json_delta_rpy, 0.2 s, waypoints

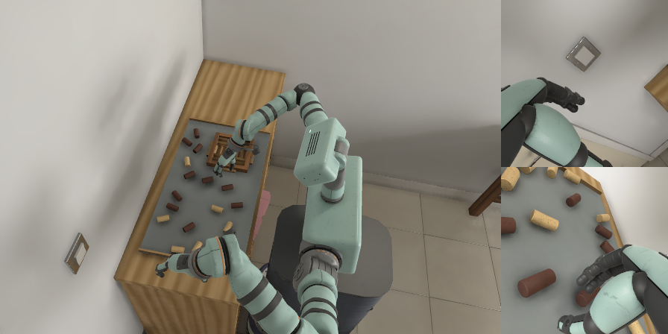R 426 -239 75, -2 -1 -100, 68 73 -2, 38, tips 12 14 104, 17 65 106, 3 65 105. L 404 353 455, 0 0 -100, -100 0 0, 81, tips 13 10 103, 18 -89 104, 3 -90 105. Base. Camera 242 696 1367, 6 -60 -80, -98 -18 7

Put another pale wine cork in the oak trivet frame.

{"right": {"position": {"x": 1.0, "y": 60.9, "z": -1.1}, "rotation": {"roll": 0.4, "pitch": -0.6, "yaw": 14.5}, "grip": 0.48, "thumb": {"thumb_x": 0.1, "thumb_y": -0.3, "thumb_z": 0.0}, "index": {"index_x": 0.0, "index_y": 0.1, "index_z": 0.0}, "middle": {"middle_x": 0.0, "middle_y": 0.1, "middle_z": 0.0}}, "left": {"position": {"x": 0.2, "y": 0.4, "z": -0.2}, "rotation": {"roll": -0.1, "pitch": 0.0, "yaw": 0.0}}, "base": {"forward": 0.0, "left": 0.1, "turn_left": 0.0}}
